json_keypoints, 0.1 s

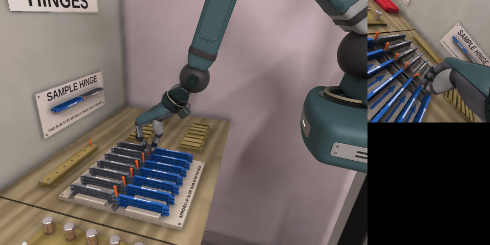R 526 122 61, 0 0 -100, 98 22 0, 0, tips 15 41 124, 24 52 125, 6 51 125. Base. Camera 215 647 414, 34 -85 -41, -92 -39 4
{"arm": {"points": [526.1, 122.2, 181.1, 516.7, 120.2, 61.0, 536.2, 124.6, 61.1], "thumb": [15.2, 41.3, 124.0], "index": [23.9, 51.7, 125.2], "middle": [6.4, 51.3, 124.7]}, "base": [0.0, 0.0, 0.000]}

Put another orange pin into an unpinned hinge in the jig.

{"arm": {"points": [524.8, 121.7, 181.5, 515.4, 119.7, 61.5, 534.9, 124.1, 61.6], "thumb": [15.2, 42.5, 123.4], "index": [23.5, 51.3, 125.5], "middle": [6.4, 50.7, 124.4]}, "base": [0.1, 0.0, 0.000]}
